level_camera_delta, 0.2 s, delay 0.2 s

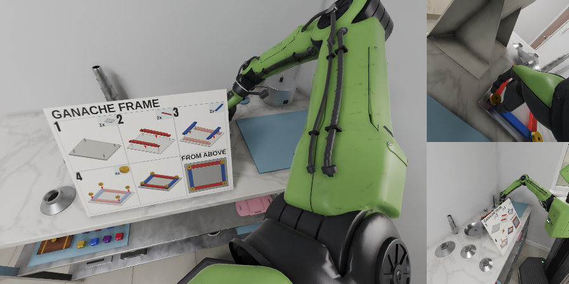R 44 453 500, 0 100 0, -95 0 -31, 9, tips -1 29 125, 30 62 125, 7 45 69, -10 41 62. Base. Head -38 48. Camera 492, 0 74 67, 100 0 0

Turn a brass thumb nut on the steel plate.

R500500500500500500506t513495500i489506500m500499503r500499502 B500500500
